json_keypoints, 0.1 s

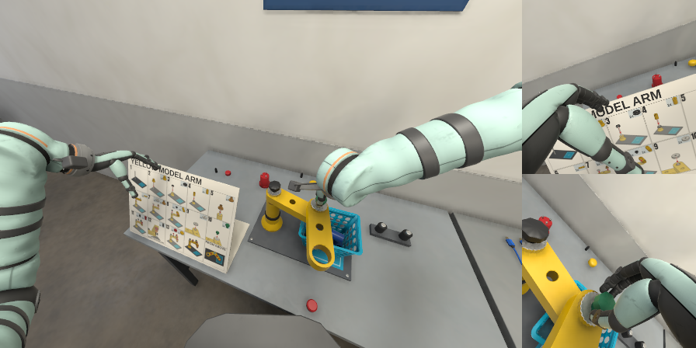R 404 -144 263, 0 0 -100, 94 -33 -1, 26, tips 13 22 104, 20 58 105, 5 61 105. L 419 309 309, -3 -42 -91, -100 9 0, 81, tips 13 10 103, 18 -89 104, 3 -90 105. Base. Head 2 40. Camera 115 4 632, 72 2 -70, 3 -100 0
{"right": {"points": [404.4, -144.8, 382.7, 382.4, -136.9, 262.8, 425.3, -152.1, 262.6], "thumb": [13.4, 21.5, 104.3], "index": [19.9, 58.5, 105.2], "middle": [4.5, 60.8, 105.5]}, "left": {"points": [423.0, 359.8, 418.0, 368.8, 313.8, 309.0, 469.0, 305.0, 309.3], "thumb": [12.7, 10.4, 103.3], "index": [17.8, -89.0, 104.3], "middle": [3.4, -89.5, 105.2]}, "base": [0.0, 0.0, 0.000], "head": [0.027, 0.699]}

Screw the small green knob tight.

{"right": {"points": [403.9, -145.2, 382.4, 378.0, -146.0, 262.6, 428.3, -144.6, 262.2], "thumb": [13.3, 18.9, 104.3], "index": [20.0, 61.7, 105.1], "middle": [4.5, 62.8, 105.5]}, "left": {"points": [423.0, 359.7, 418.0, 368.7, 313.9, 308.9, 469.0, 305.0, 309.2]}}
